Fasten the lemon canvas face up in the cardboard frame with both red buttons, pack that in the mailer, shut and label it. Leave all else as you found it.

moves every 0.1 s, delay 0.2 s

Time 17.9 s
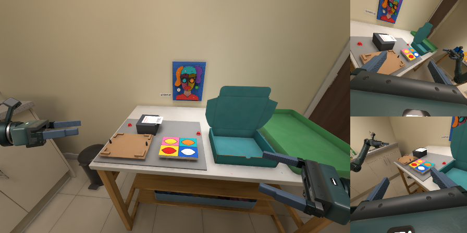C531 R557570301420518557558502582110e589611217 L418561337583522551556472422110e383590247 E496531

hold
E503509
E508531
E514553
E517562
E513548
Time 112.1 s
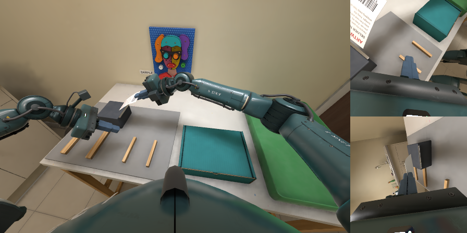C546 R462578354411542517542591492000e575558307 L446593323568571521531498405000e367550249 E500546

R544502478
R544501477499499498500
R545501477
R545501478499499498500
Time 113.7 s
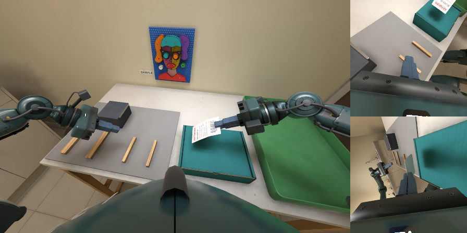C546 R536580315416552513552585492000e632547253 L446593323568571521531498405000e367550249 E500546

hold
R500500500
hold
R500501500 L502500500
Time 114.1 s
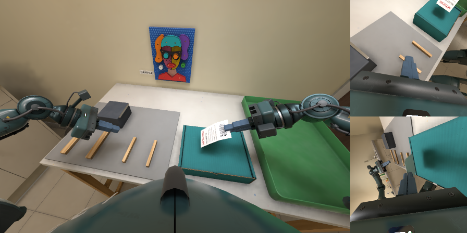C546 R541580313416553512553585492000e633544248 L446593323568571521531498405000e367550249 E500546

R500507500 L510500499500501500500
R500513500 L521501498500504500500
R501520500 L536501497500506501500
R502524500 L547501497500508501500
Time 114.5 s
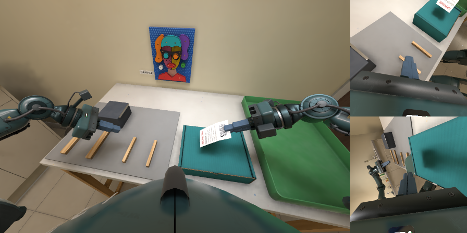C546 R541581313416553512553585492000e633544248 L447593323568571521531498405000e368551250 E500546

R504523499 L552501496501509501500
R506519499 L552501496501509501500
R507517499 L552501495500509501500
R508516499 L552501496500509501500
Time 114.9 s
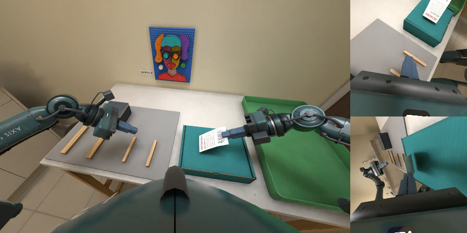C546 R542590313416553512552585492000e633546248 L466594321569571513520499402000e374562262 E500546

R508516499 L552501496500509501500e535514539
R508516498 L552501496500509501500
R507516499 L552501496501509501500
R506515499 L552502496501509501500
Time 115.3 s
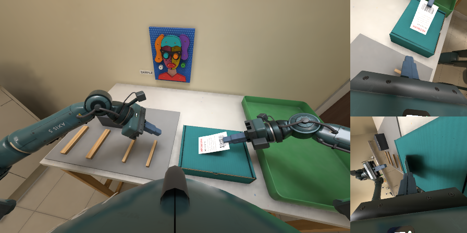C546 R545597312416553512552585492000e633547247 L488594319569573504507499400000e388571279 E500546

R504512499 L551502496500509501500
R502509499 L550502496500508501500
R501505500 L543507496500506501500
L537513496500504500500
